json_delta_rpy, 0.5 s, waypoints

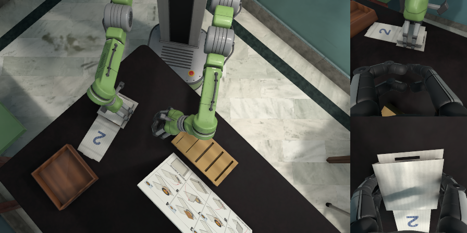R 604 -178 864, -1 -2 -100, 37 93 -2, 122, tips 19 -70 148, 18 69 148, -18 71 147, -18 -67 149. L 643 14 951, -7 -73 -68, -100 10 0, 0, tips 0 0 147, 18 -11 108, -18 -11 108, -18 11 108. Base. Camera 810 119 1951, -19 -3 -98, -18 98 1

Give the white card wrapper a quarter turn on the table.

{"right": {"position": {"x": 0.1, "y": -0.1, "z": -1.1}, "rotation": {"roll": 0.0, "pitch": 0.1, "yaw": 0.0}, "grip": 1.00, "thumb": {"thumb_x": 0.0, "thumb_y": -2.9, "thumb_z": 0.2}, "index": {"index_x": 0.0, "index_y": 4.0, "index_z": -0.2}, "middle": {"middle_x": 0.0, "middle_y": 2.6, "middle_z": 0.1}, "ring": {"ring_x": 0.0, "ring_y": -2.2, "ring_z": 0.4}}, "left": {"position": {"x": 0.0, "y": 0.0, "z": -0.1}, "rotation": {"roll": 0.1, "pitch": 0.0, "yaw": 0.0}, "thumb": {"thumb_x": -0.1, "thumb_y": 0.2, "thumb_z": -0.1}, "index": {"index_x": 0.0, "index_y": 0.1, "index_z": 0.1}, "middle": {"middle_x": 0.0, "middle_y": -0.4, "middle_z": 0.7}, "ring": {"ring_x": 0.0, "ring_y": 0.0, "ring_z": 0.4}}, "base": {"forward": 0.2, "left": 0.0, "turn_left": 0.0}}
